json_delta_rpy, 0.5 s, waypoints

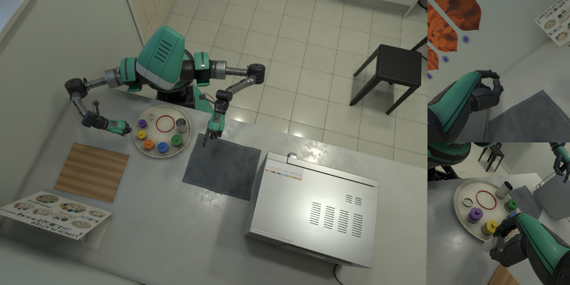R 455 -255 121, 1 0 -100, -3 100 0, 24, tips 15 25 124, 24 64 125, 6 64 125, -10 43 56, -22 41 51. L 589 212 237, 43 -17 -88, -82 33 -47, 0, tips 33 -78 95, 29 -110 121, 5 -40 64, -10 -38 59, -22 -38 54. Base. Camera 1110 189 1522, -36 3 -93, 9 100 0

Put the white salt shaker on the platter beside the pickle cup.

{"right": {"position": {"x": -87.3, "y": 86.7, "z": -0.3}, "rotation": {"roll": 0.6, "pitch": 0.1, "yaw": 22.8}, "grip": 0.09, "thumb": {"thumb_x": 2.9, "thumb_y": 24.8, "thumb_z": -7.9}, "index": {"index_x": -2.0, "index_y": -12.7, "index_z": -4.1}, "middle": {"middle_x": -0.5, "middle_y": -12.6, "middle_z": -5.5}, "ring": {"ring_x": -0.1, "ring_y": 0.3, "ring_z": -0.1}, "little": {"little_x": 0.4, "little_y": 0.0, "little_z": -0.1}}, "left": {"position": {"x": 0.2, "y": 0.2, "z": -0.2}, "thumb": {"thumb_x": 0.1, "thumb_y": -0.2, "thumb_z": 0.6}, "index": {"index_x": 0.1, "index_y": -0.5, "index_z": -0.3}, "middle": {"middle_x": 0.0, "middle_y": 0.0, "middle_z": -0.1}, "ring": {"ring_x": 0.0, "ring_y": 0.0, "ring_z": -0.1}, "little": {"little_x": 0.1, "little_y": 0.0, "little_z": -0.1}}, "base": {"forward": 0.1, "left": 0.0, "turn_left": 0.0}}
